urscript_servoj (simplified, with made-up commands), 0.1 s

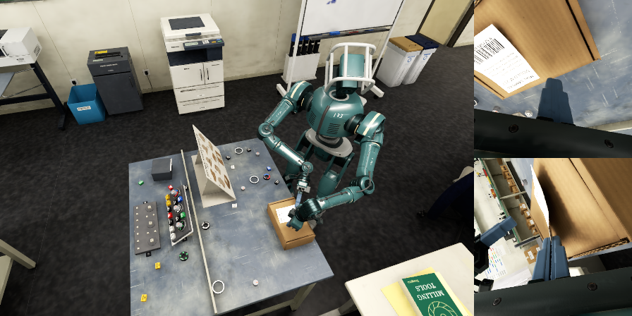R joints 74 2 -111 95 4 -68 12, 489 135 868, 81 36 -46, -42 -19 -89, 0. L joints 68 23 -54 55 72 -88 -51, 622 177 899, 8 -30 -95, 96 27 -1, 0. Torso joints 387. Base. Camera 1234 402 2009, -50 -47 -73, -69 72 1
right: servoj([1.2923, 0.0316, -1.9428, 1.6534, 0.0692, -1.1933, 0.2022])
right: rq_move(255)
left: servoj([1.1868, 0.4082, -0.9473, 0.9567, 1.2598, -1.5274, -0.8920])
left: rq_move(255)
set_torso([0.387])
set_base([0.000, 0.000, 0.0000])

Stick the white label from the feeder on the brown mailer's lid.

right: servoj([1.2965, 0.0365, -1.9432, 1.6585, 0.0693, -1.1846, 0.1992])
left: servoj([1.1796, 0.4086, -0.9482, 0.9771, 1.2570, -1.5264, -0.8748])
